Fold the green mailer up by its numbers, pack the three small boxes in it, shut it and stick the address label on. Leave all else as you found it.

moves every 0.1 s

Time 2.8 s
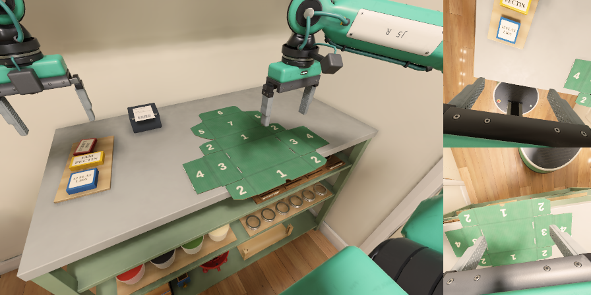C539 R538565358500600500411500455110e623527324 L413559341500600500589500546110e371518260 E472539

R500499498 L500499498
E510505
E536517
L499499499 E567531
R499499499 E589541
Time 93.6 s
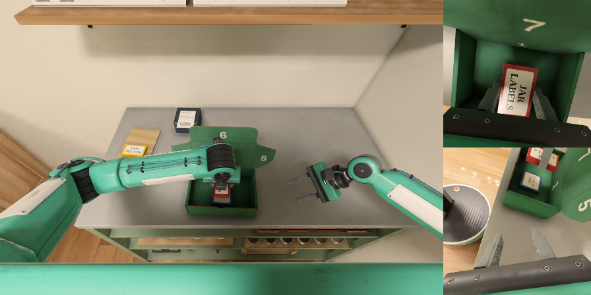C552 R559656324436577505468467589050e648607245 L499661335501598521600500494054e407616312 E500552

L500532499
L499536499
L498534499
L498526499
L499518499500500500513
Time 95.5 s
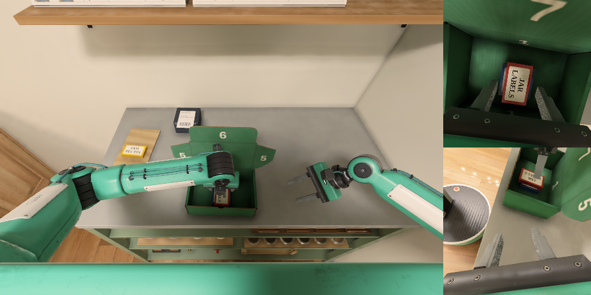C552 R559656324436576505468467589050e647607245 L498667334501598520600500496067e406618310 E500552

L472473498499492499500e477490498
L456488498498487498503
L448494498498484498500
L447496497498484499500
L447497497498484499500e458490476
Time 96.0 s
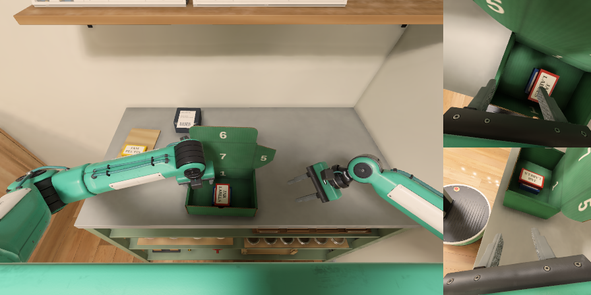C552 R559656324436576505468467589050e648607245 L476658334499598518598498519073e387614302 E500552

L448497497498484499505e459487475
L448496498498484499500e460487473
L449496498498484498503e462486472
L447496498498484498500e463483470
L448496498498484499500e466480470
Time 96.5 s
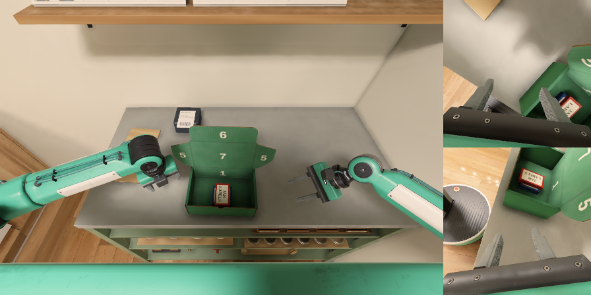C552 R559656324436576505468467589050e648607245 L447656333497599513588496548081e365605287 E500552

L450498500498483499500e471480472
L455500505498484499503e477482477
L460502513498484499500
L465504522499484499500
L470508530498485498500
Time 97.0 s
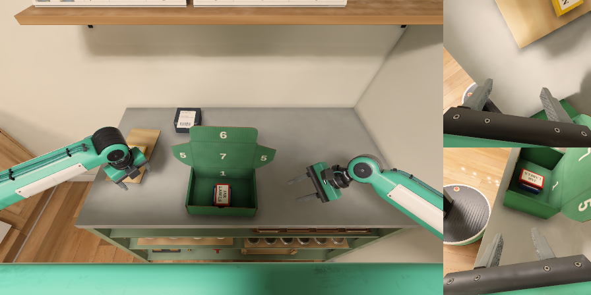C552 R559656324436577505468467589050e648607246 L423657339496600509568496573084e354597276 E500552

L475510536498485498500
L479511541499484499500
L481512543499484499500
L481512545499484499500
L482512545498484499500
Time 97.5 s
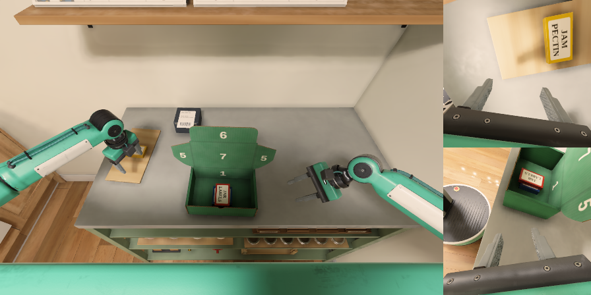C552 R559656324436577505468467589050e648607245 L411664361497600504542498591084e360601283 E500552

L482512545498484499500e522506527
L482513545499485499500e524504529
L482512545499485499500
L483511541499485499500
L490506525500491500500
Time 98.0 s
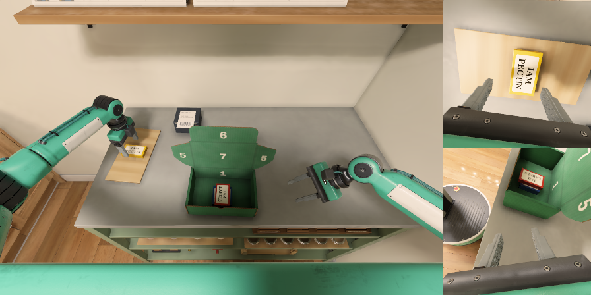C552 R559656324436577505468467589050e648607245 L400671386500600499514501599084e374604298 E500552

L497501508
hold
L500499498
hold
hold
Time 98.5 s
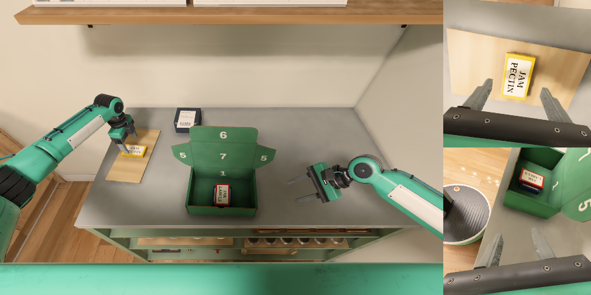C552 R559656324436577505468467589050e648607245 L399671388499600500511500599084e375604300 E500552

L501499500
L501499500
hold
hold
L499512499
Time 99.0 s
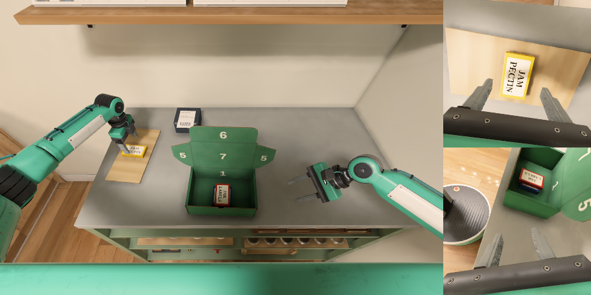C552 R559656324436577505468467589050e648607245 L400672389499600500511500599084e375604300 E500552

L497524499
L496528499
L496526499
L498518498
L500507499
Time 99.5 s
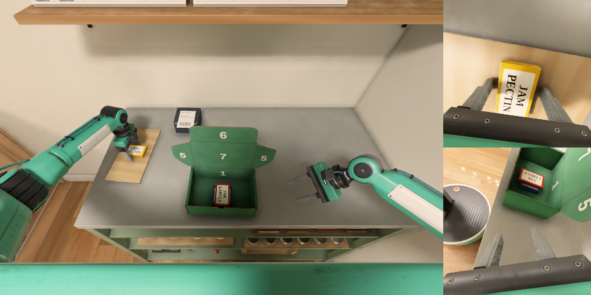C552 R559656324436577505468467589050e648607245 L398685388499600500511500599083e379609300 E500552

L500501499
L500501499500499500500
hold
L500500499500500500471
hold
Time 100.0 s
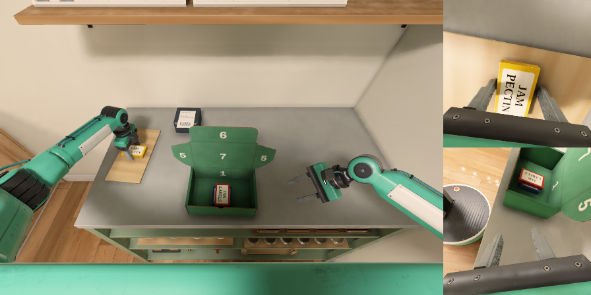C552 R559656324436577505468467589050e648607245 L398685389499600500511500599063e380609300 E500552

L499501498
hold
L499491498
L499474498500500500497e491489500
L504464493e485487496
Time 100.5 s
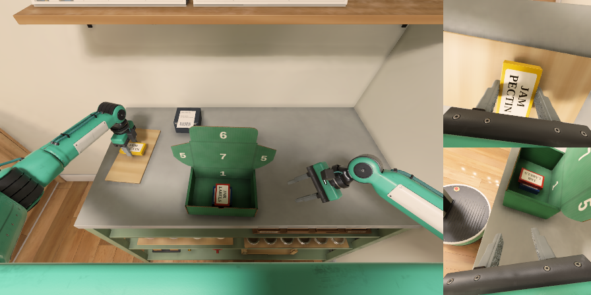C552 R559656324436577505468467589050e648607245 L398678388499600500511500599057e378607299 E500552

L512468482e484492490
L519478471e483497484
L524483464500499499500
L527487459
L528488458500499500500
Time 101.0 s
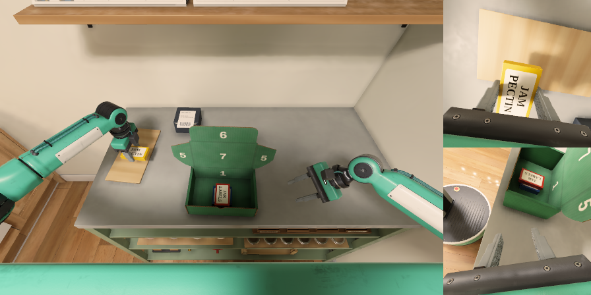C552 R559656324436577505468467589050e648607245 L410667370500600500510500599057e367605290 E500552

L529488458
L529488459
L528488459e493499490
L529488458499499499500
L529489461
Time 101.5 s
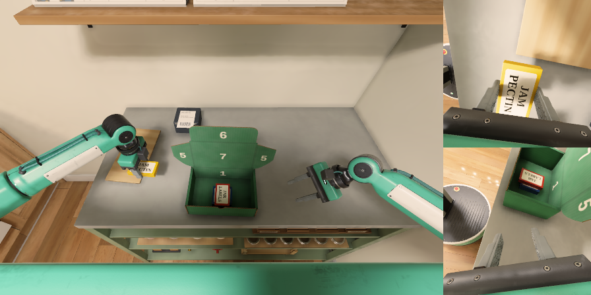C552 R559656324436577505468467589050e648607245 L426661348500600500509500600057e362605282 E500552

L531490464
L534491468500499500500
L537493475
L541497483
L545499489e529517522
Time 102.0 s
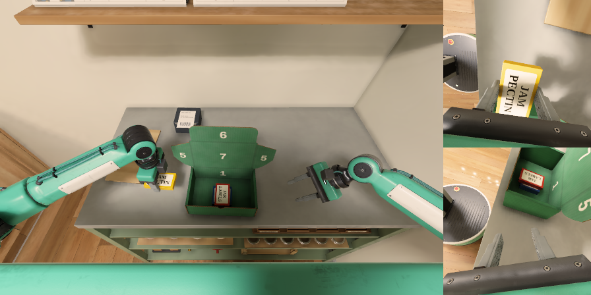C552 R559656324436577505468467589050e648607246 L447658335500600500508500600057e368611285 E500552

L548500494499499500500e534517525
L549501498e539517525
L550501500e541516523
L550502499e542515522
L550501499e544513521
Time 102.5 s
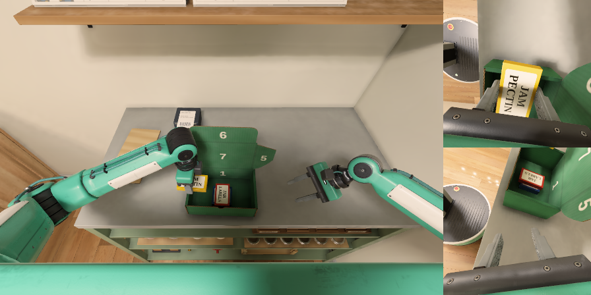C552 R559656324436577505468467589050e648607245 L475659334499600499507501600057e389620298 E500552

L549501500500499499500e544511518
L550502499e546509516
L549502499501499500500e546507515
L538500499
L517499499
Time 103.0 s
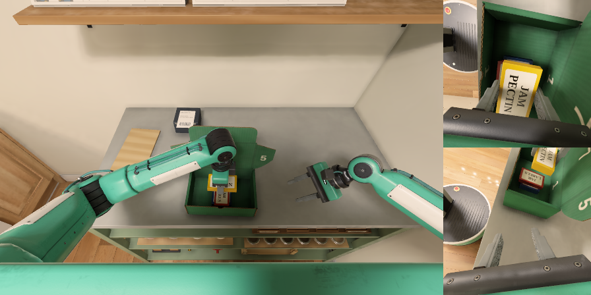C552 R559656324436576505468467589050e647607245 L498661334499600500506500600057e412625306 E500552

hold
hold
hold
hold
hold
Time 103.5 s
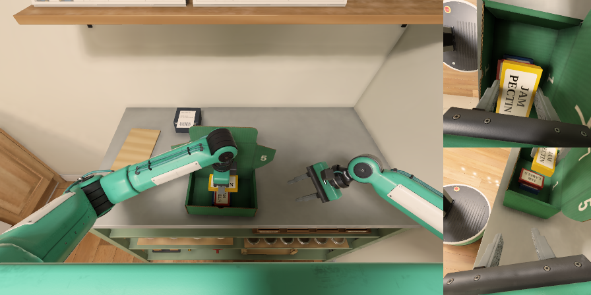C552 R559656324436576505468467589050e648607245 L499661334500600500506500600057e413625306 E500552

hold
hold
hold
L499515498
L499530498
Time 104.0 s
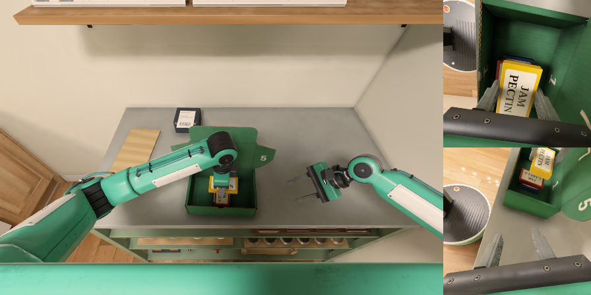C552 R559656324436576505468467589050e648607245 L499665334500600500505500600057e413626305 E500552

L498532499
L499527499
L499521500e500503496
L500515499500500500513e500501498
L499508499
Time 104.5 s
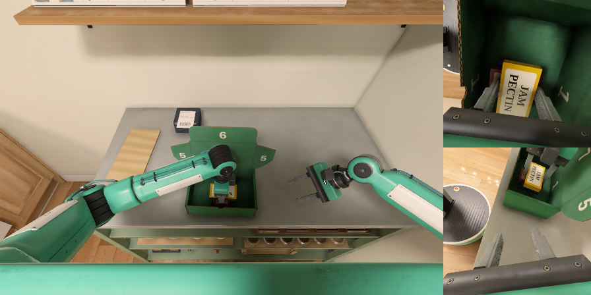C552 R559656324436576505468467589050e648607245 L499678334499600500505500600069e413629301 E500552

hold
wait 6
L498499499
hold
hold
hold
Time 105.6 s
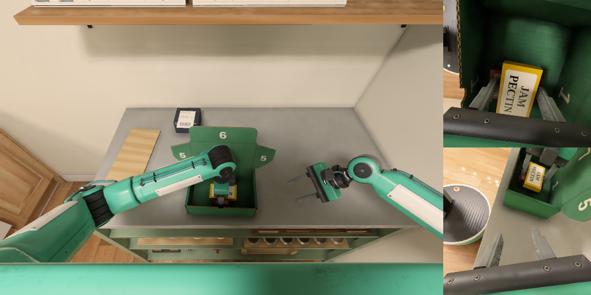C552 R559656324436576505468467589050e647607245 L498678334499600500505500600070e413630301 E500552

R498496502497502503495 L499476499
R498494505495503506490 L499453498
R498493506495504507500 L496449491500500498500e495488511
R498493506495504507496 L491458483500500497500
R498493506494504507500 L479468482500500492500
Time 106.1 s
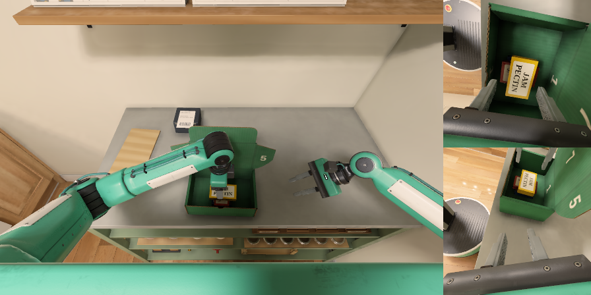C552 R558654327429570503477472593036e646609246 L497658331502600500505500600070e410625304 E500552

R497492505495504507495 L467479486499500487500
R496493505495504507500 L458487492498500484500
R497493505495504507495 L454490498499500482500e439491463
R499493507495504507500 L453490502499500481500
R499493506494504507495 L455489503499500481500
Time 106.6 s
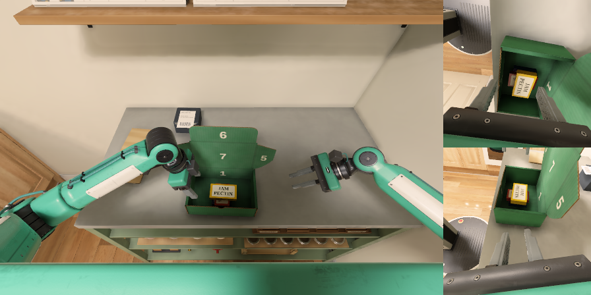C552 R558650331420560502487479597026e645612247 L475650328532595498505500600070e379622286 E500552

R498493506494504507500 L463487504499500482500
R498494506495504507495 L470484507499500482497
R499494506495504506500 L478480511499500482500
R499493505494504507495 L482477514499500481500
R498493506495504507500 L485477514499500481500
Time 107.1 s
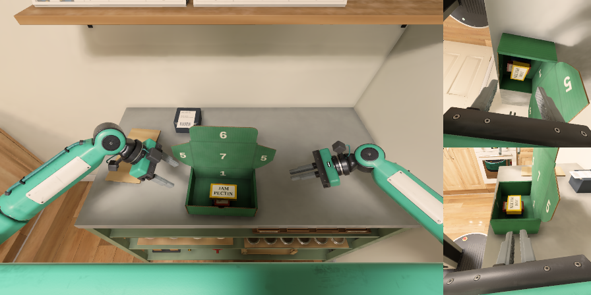C552 R557647334413549503497489599011e642615248 L460640333563578497505500600067e362615270 E500552

R498494506495504507500 L484477513499500481495
R498493506495504507500 L485477512499500481500
R499493507495503507497 L486476513499500482500
R499495512496502505500 L490478515499500484500
R499497518498502503500 L497481518499500485500
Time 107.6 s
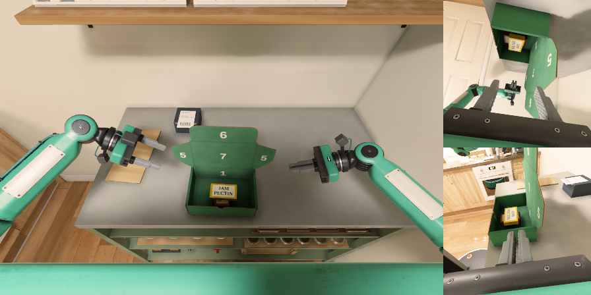C552 R556644340408538504504499600006e639619250 L452628342586551496505500600062e360615265 E500552

R499498523 L512487523499500490500
R500499527 L527491529500500495500
R501499528 L537493530
R501499527 L541496526
R500499526 L543499514
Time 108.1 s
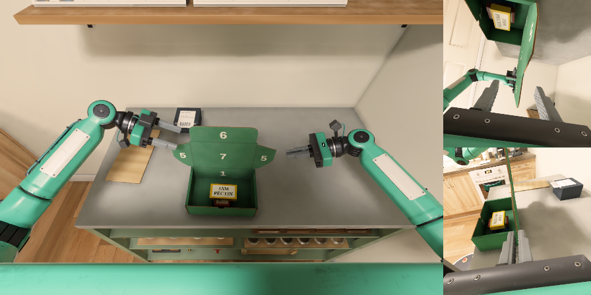C552 R556644354407537505505500600006e633622261 L467623356590542495505500600062e374622280 E500552

R497498524 L544501502
R483498515500500502500 L543502497
R467499504500500504500 L539502496500500500460
R460498500500501504500 L524501497500500500460
R462498499500501504522 L507499498500500500460
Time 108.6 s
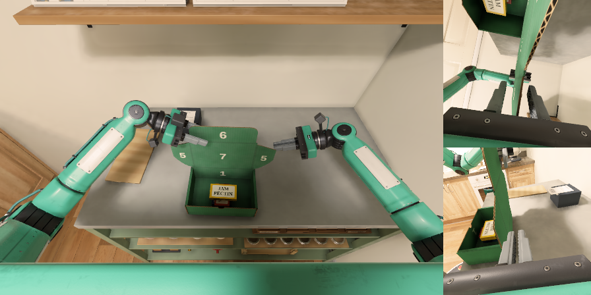C552 R544643361406533505505500600006e624627270 L488625357590543495505500600025e385626287 E500552

R474499495501500505500 L499499498500500500474
R487499490501500507540
R492499488501500506523
R490500488500500504526
R486499488
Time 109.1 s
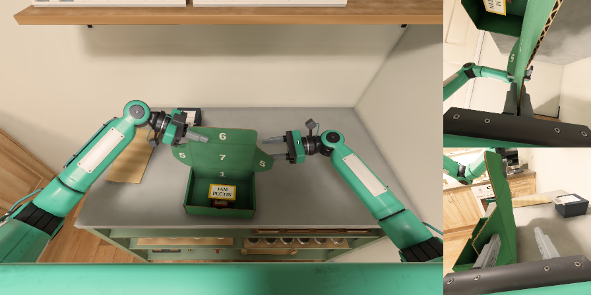C552 R535643358403523506506500600071e620632267 L488625356590543493507501600002e385626288 E500552

R483500487500500501504
R478500490
R473500494
R469499496
R470499497
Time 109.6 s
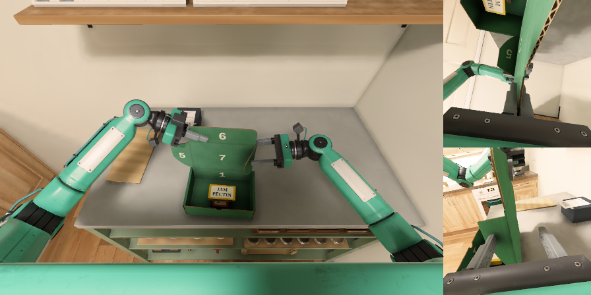C552 R523643354403522506506500600075e616635267 L488625357590543493507501600002e385625288 E500552

R481499498
R493499499
hold
R501499499500500500460
R500499499500500500460
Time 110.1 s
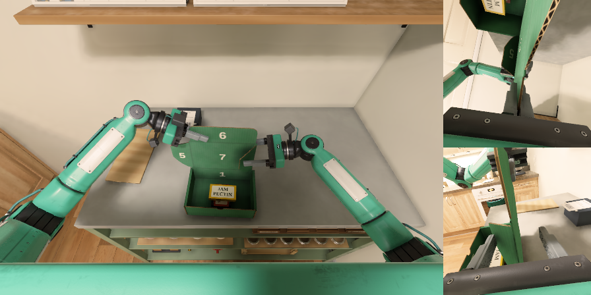C552 R519643354403522505505500600069e614636268 L488625357590543495505500600002e385626288 E500552

R500499500500500500460
R500499500500500500460
R500499500500500500470
hold
R501499500
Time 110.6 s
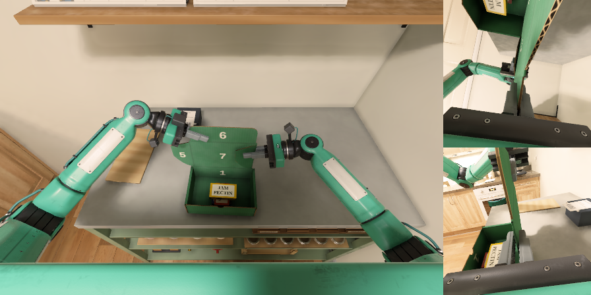C552 R518643354403522504504500600008e614636269 L488625357590543495505500600002e385626288 E500552

hold
hold
L500499498500500500528
hold
R501499500500502500500
L500499499
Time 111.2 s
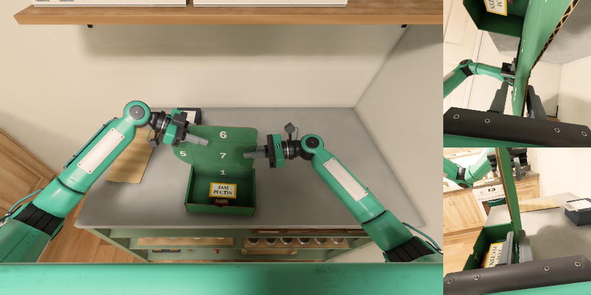C552 R519643354403522505505500600007e614636268 L488625357590543495505500600030e385626287 E500552

L489499500
L470499501
R499499499 L456500501
L453500501
L459501509500500500481
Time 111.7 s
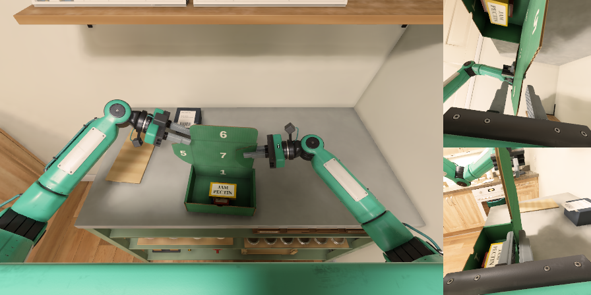C552 R519643354403522505505500600007e614636268 L472625358590543495505500600030e377623282 E500552

L472504522
L485512525500500498479
L494521517500500496500
L499528506500500494500
L502532498500500492500
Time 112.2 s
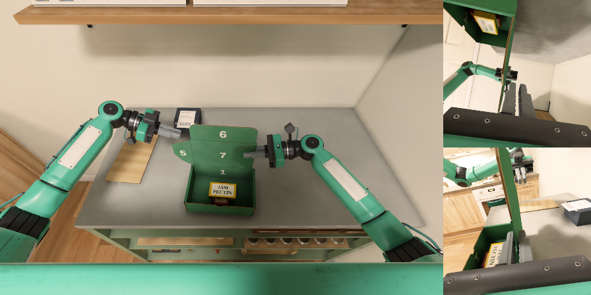C552 R519643354403522505505500600007e614636268 L463634367593537495505500600006e380625283 E500552

L504526492499500491523
L505512489499499492500
L506502488500499493535
L509499486500500495500
L513499485500501497525
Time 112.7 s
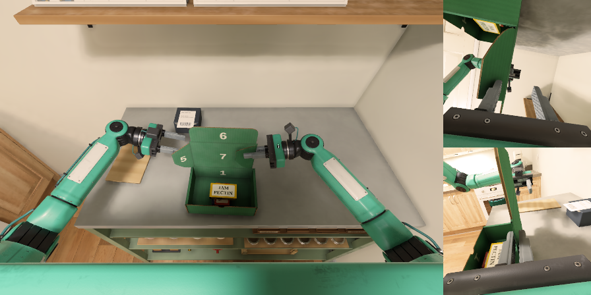C552 R519643354403522503503500600007e614636269 L465641362597523495505501600053e384632276 E500552

L516499486
L520499487
L527499490
L532499493
L535499494
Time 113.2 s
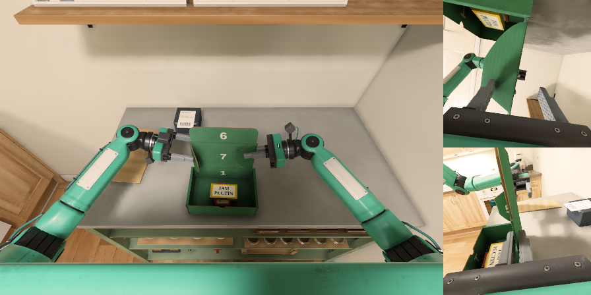C552 R519643354403522503503500600007e614636269 L477641357597522495505500600074e387635275 E500552

L527498495
L513498497
hold
hold
L500499499500499500460
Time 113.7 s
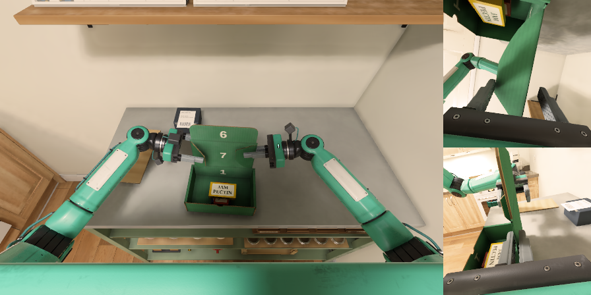C552 R519643354403522505505500600007e614636268 L484641357597523494506500600074e390636276 E500552

L500499499500499500460
L500499499500500500460
L500499499500500500462
L500499499
hold
